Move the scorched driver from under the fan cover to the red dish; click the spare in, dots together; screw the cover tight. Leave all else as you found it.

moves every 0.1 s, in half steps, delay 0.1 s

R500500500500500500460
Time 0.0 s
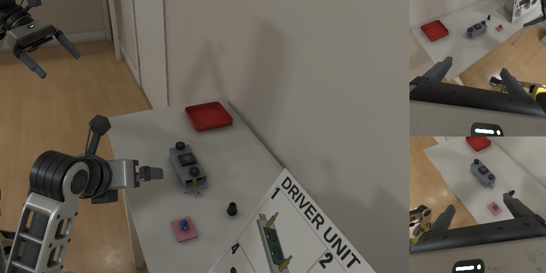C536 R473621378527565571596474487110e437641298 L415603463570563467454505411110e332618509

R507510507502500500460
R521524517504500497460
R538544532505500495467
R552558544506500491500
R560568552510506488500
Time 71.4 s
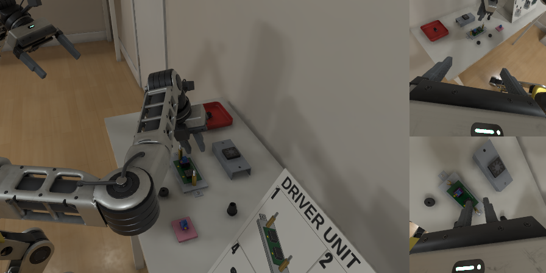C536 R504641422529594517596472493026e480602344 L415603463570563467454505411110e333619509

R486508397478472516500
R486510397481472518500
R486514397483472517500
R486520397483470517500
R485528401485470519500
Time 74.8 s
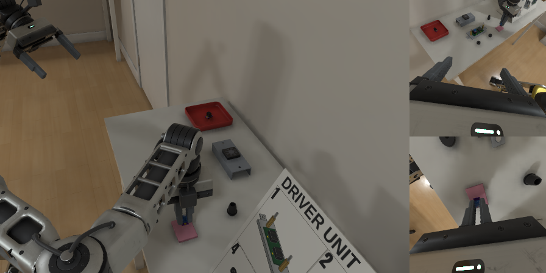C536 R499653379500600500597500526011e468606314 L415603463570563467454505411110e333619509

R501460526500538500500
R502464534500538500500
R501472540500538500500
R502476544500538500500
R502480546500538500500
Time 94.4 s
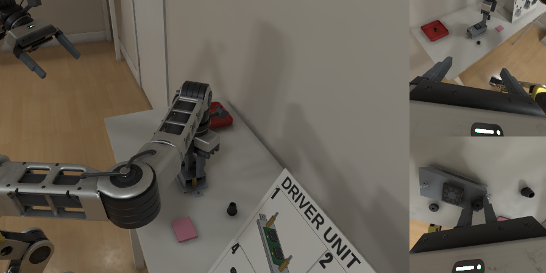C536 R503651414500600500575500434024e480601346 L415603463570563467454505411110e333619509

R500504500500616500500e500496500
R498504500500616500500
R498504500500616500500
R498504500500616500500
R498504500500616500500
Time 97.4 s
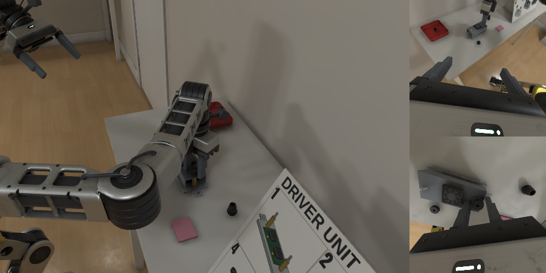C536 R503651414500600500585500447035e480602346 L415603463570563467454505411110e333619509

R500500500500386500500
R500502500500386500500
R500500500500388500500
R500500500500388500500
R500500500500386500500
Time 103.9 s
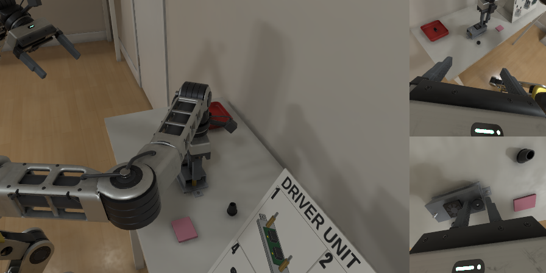C536 R503651414500600500547500412035e480601346 L415603463570563467454505411110e333619509

R500500500500386500500
R500500500500388500500
R500500500500388500500e500496502
R500500500500386500500
R500500502500386500500
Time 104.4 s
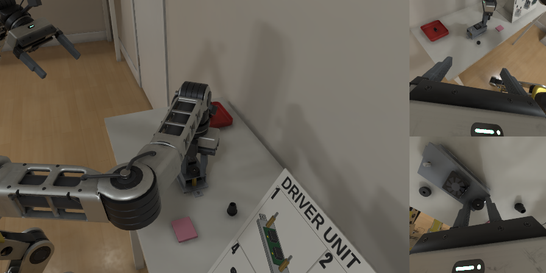C536 R503651414500600500599500486035e480601346 L415603463570563467454505411110e333619509

R500500500500386500500
R500500500500388502500
R500500500500388502500
R500502500500386500500
R500500500500386500500e500498500
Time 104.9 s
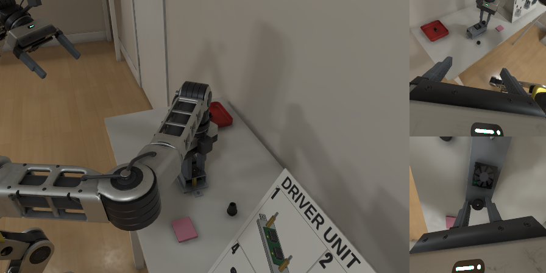C536 R503651414500600500562500578035e480602346 L415603463570563467454505411110e333619509

R500500500500388500500
R500500500500388500500
R500500500500386500500
R500500500500386500500
R500500500500390500500e500498502
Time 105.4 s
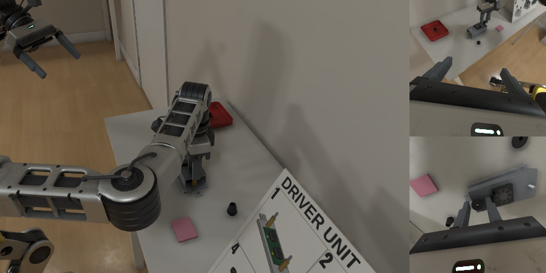C536 R503651414500600500463500593035e480603346 L415603463570563467454505411110e333619509

R500500500500410500500
R500500500500436500500
R500500500500466500500
R500500500500488500500
hold
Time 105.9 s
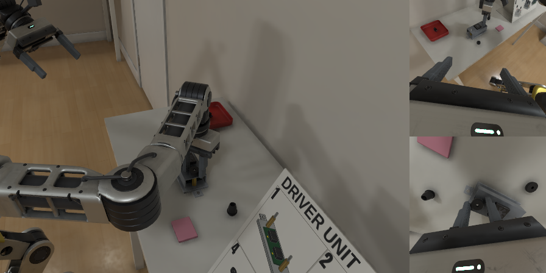C536 R503651414500600500412500547035e480603346 L415603463570563467454505411110e333619509

hold
R500500498500524500465
R500502498500550500500
R500502500500578500500
R500502500500600500500e500496502
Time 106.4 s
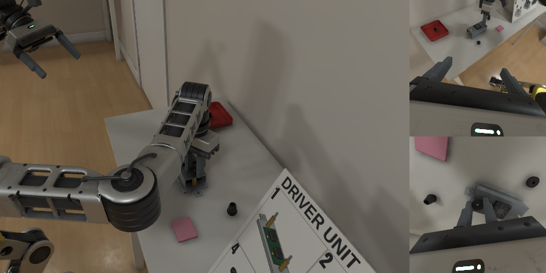C536 R503651414500600500421500561024e480603346 L415603463570563467454505411110e333619509

R500502500500610500500
R500502500500614500500
R500504500500614500500
R500504500500614500500e500498502
R500504500500612500500
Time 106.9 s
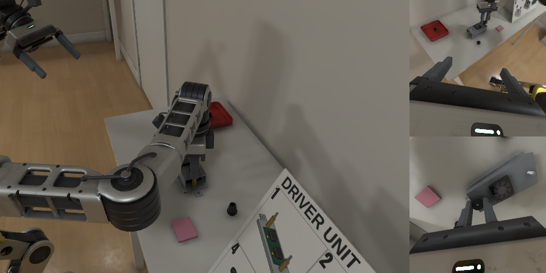C536 R503651414500600500507500600024e480602346 L415603463570563467454505411110e333619509

R498504500500612500500
R500504500500614500500
R500504500500614500500e500498502
R500504500500614500500
R500504500500612500500
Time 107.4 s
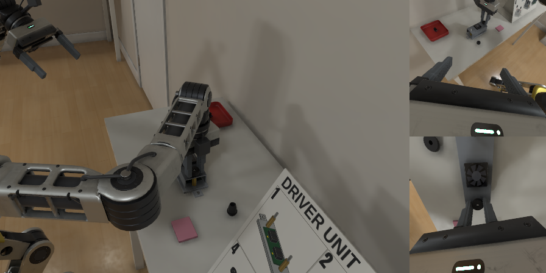C536 R503651414500600500590500544024e480602346 L415603463570563467454505411110e333619509

R500504500500612500500
R500504500500614500500e500496500
R500502500500614500500
R500502500500614500500
R500502500500614500500
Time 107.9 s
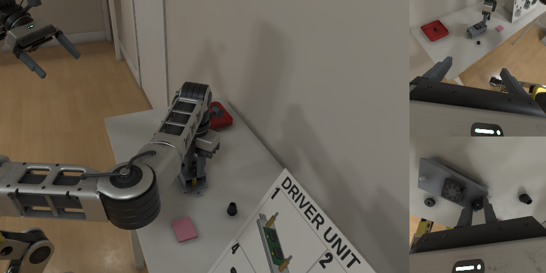C536 R503651414500600500583500445024e480601346 L415603463570563467454505411110e333619509

R500502500500612500500
R500502500500612500500e500496502
R500502500500614500500
R500502500500614500500
R500502500500614500500
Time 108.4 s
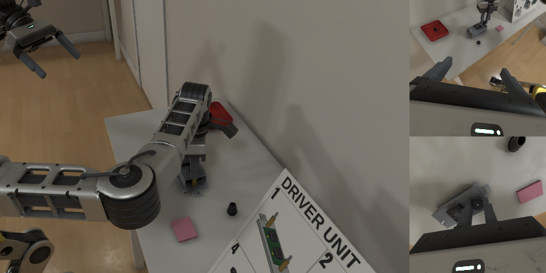C536 R503651414500600500494500400024e480601346 L415603463570563467454505411110e333619509

R500502500500614500500e500496502
R500502500500612500500
R500502500500612500500
R500502500500610500500
R500502500500590500500
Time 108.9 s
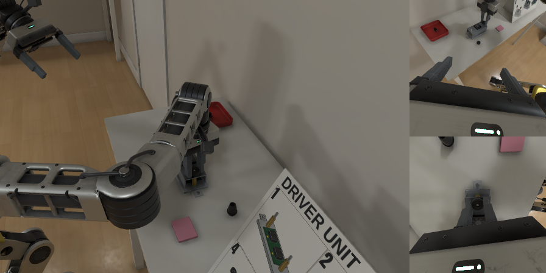C536 R503651414500600500411500454024e480601346 L415603463570563467454505411110e333619509

R500502500500564500500
R500502500500534500500
R500502500500512500500
hold
hold
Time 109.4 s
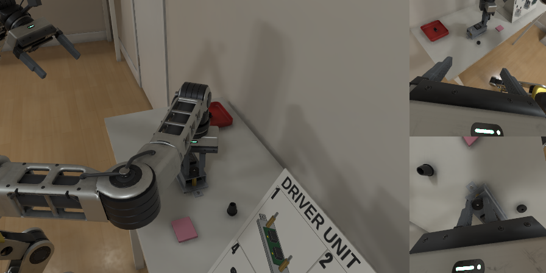C536 R503651414500600500400500503024e480601346 L415603463570563467454505411110e333619509

R500502500500478500511e501494504
R500502500500450500500
R500502500500420500500
R500498500500398500500
R500498500500390500500
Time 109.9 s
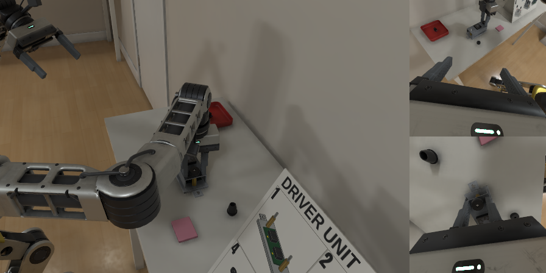C536 R503652414500600500404500470035e480601346 L415603463570563467454505411110e333619509

R500500500500388500500
R500500500500386500500e501496504
R500498500500386500500
R500498502500388500500
R500500500500388500500
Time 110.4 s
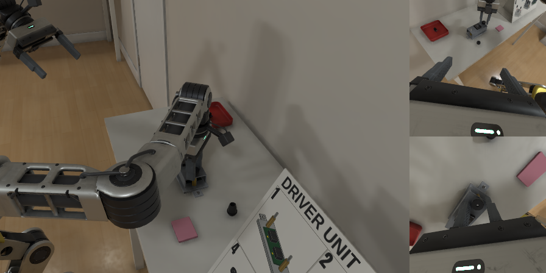C536 R503651414500600500477500403035e480601346 L415603463570563467454505411110e333619509

R500500500500386500500
R500500500500386500500
R500500500502386500500
R500500500502388500500e500496498
R500500500500388500500
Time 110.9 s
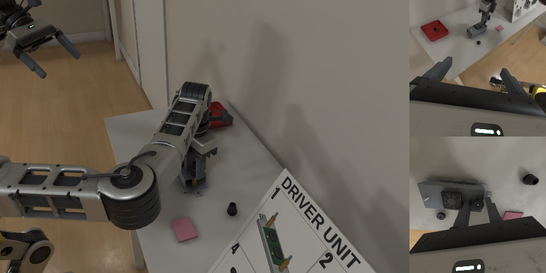C536 R503651414500600500572500431035e480602346 L415603463570563467454505411110e333619509

R500500500500386500500
R500502500500386500500
R500500500500388500500
R500500500500388500500
R500500500500386500500e500496502
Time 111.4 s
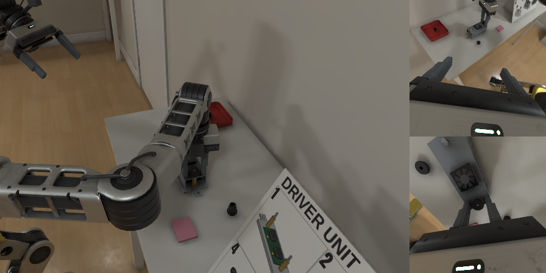C536 R503651414500600500596500527035e480602346 L415603463570563467454505411110e333619509

R500500500500386500500
R500500500500386500500
R500500500500388500500
R500500500500388500500
R500500500500386500500
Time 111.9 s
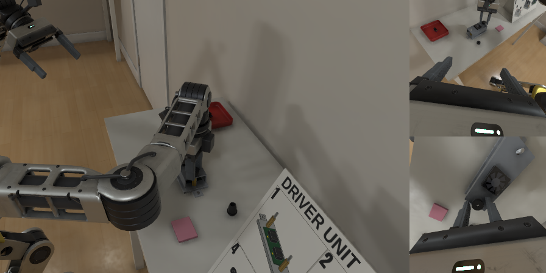C536 R503651414500600500525500597035e480602346 L415603463570563467454505411110e333619509

R500500500500386500500
R500500500500388500500e500496502
R500500500500392500500
R500500500500410500500
R500500500500436500500
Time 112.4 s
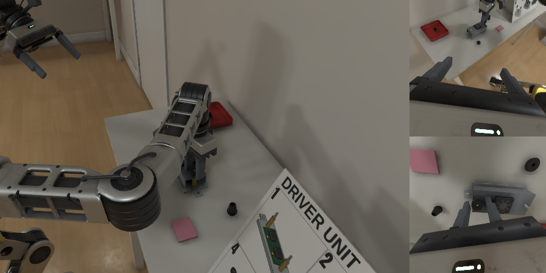C536 R503651414500600500430500571035e480602346 L415603463570563467454505411110e333619509

R500500500500466500500
R500500500500488500500
hold
hold
R500500500500498500465
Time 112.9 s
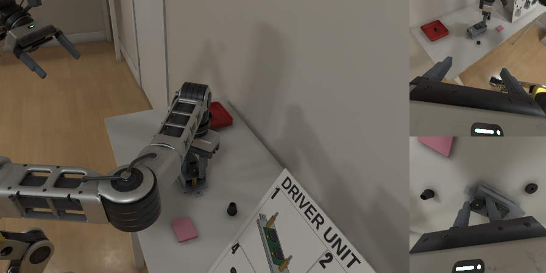C536 R503651414500600500411500546035e480603346 L415603463570563467454505411110e333619509

R500500500500502500500
R500500500500542500500
R500502500500586500500
R500502500500608500500
R500502500500614500500e500496502
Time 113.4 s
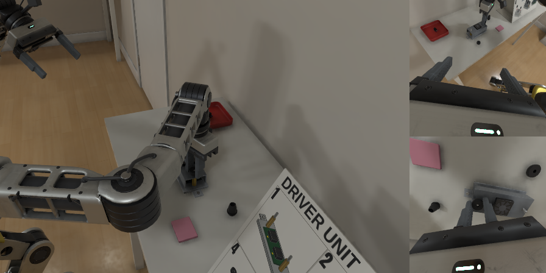C536 R503651414500600500437500577024e480603346 L415603463570563467454505411110e333619509

R500502500500614500500
R500502500500614500500
R500502500500614500500
R498502500500614500500e500496502
R498502500500612500500
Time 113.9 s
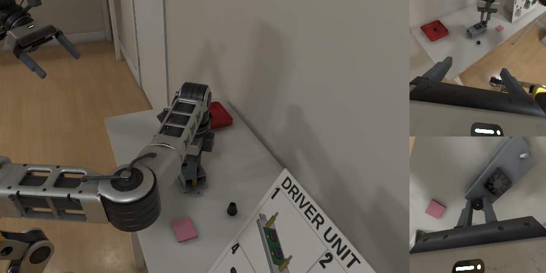C536 R503651414500600500536500593024e480603346 L415603463570563467454505411110e333619509

R498502500500612500500
R500502500500614500500
R500502500500614500500
R500502500500612500500e500496502
R500502500500612500500
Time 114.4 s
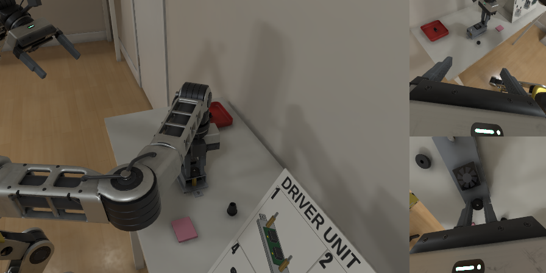C536 R503651414500600500599500516024e480602346 L415603463570563467454505411110e333619509

R500502500500614500500
R500502500500614500500
R500502500500614500500e500496502
R500502500500614500500
R500502500500614500500
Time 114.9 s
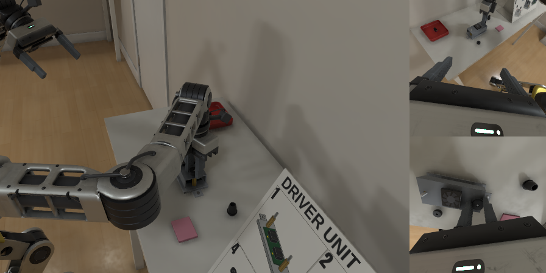C536 R503651414500600500564500423024e480602346 L415603463570563467454505411110e333619509

R500502500500614500500
R500502500500616500500
R500502500500616500500e500494502
R500502500500602500500
R500502500500584500500
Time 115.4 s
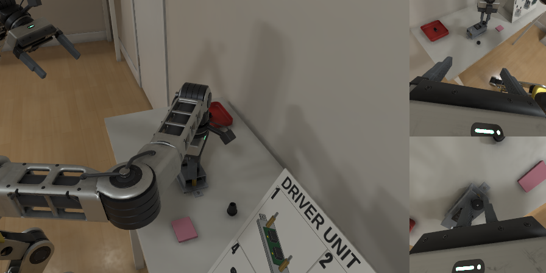C536 R503652414500600500469500405025e480601346 L415603463570563467454505411110e333619509

R500502500500576500500
R502500500500574500500
R500500500500574500500
R500500500500568500500
R500500500500546500500
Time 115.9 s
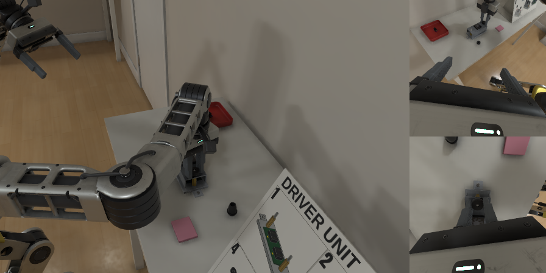C536 R503652414500600500417500444025e480601346 L415603463570563467454505411110e333619509

hold
hold
hold
R500500500500502500512
hold
hold
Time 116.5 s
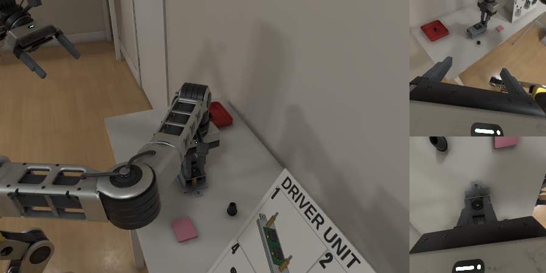C536 R503652414500600500410500456030e480601346 L415603463570563467454505411110e333619509

hold
R500500500500492500500
R500500500500478500500
R500500500500450500500
R500500500500416500500e500496502
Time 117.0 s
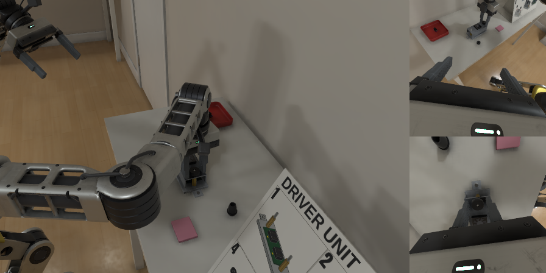C536 R503652414500600500414500450037e480601346 L415603463570563467454505411110e333619509

R500500500500394500500
R500500500500388500500
R500502500500404500500
R500500500500434500500
R500494500500456500500
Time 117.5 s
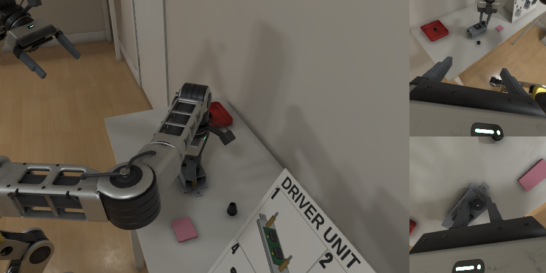C536 R503652414500600500483500402037e480601346 L415603463570563467454505411110e333619509

R500486500500468500500
R498480502500472500500
R493474505500470500500
R485474509500466500500
R474480515500464500500
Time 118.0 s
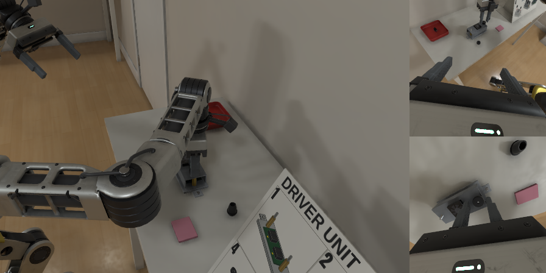C536 R502648415500600500516500401037e480600347 L415603463570563467454505411110e333619509

R467488520500466500500
R465494522500466500500e500490512
R465498522500464500500
R463500523500464500500
R463502523500464500500
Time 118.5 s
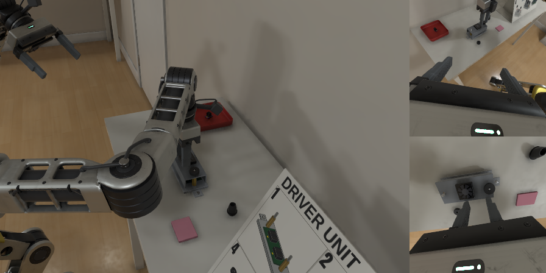C536 R494645420500600500547500412037e480598350 L415603463570563467454505411110e333619509

R465504522500464500500
R465506522500464500500
R465508522500466500500
R465510522500466500500
R465512522500464502500
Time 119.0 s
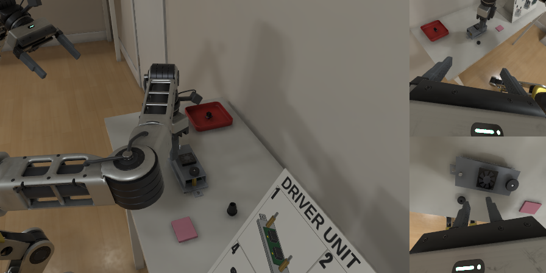C536 R485646426500600500574500432037e480599354 L415603463570563467454505411110e333619509

R465516520500464502500
R467520520500464500500
R473524517500464500500
R476530514500464500500
R483530509500468500500
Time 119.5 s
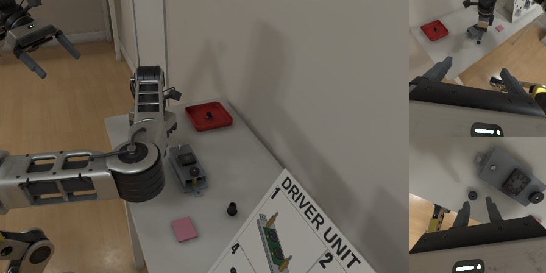C536 R476651431500600500592500461037e480601360 L415603463570563467454505411110e333619509

R493528505500472500500
R498518502500480500500
R500508500500490500500
hold
R500500500
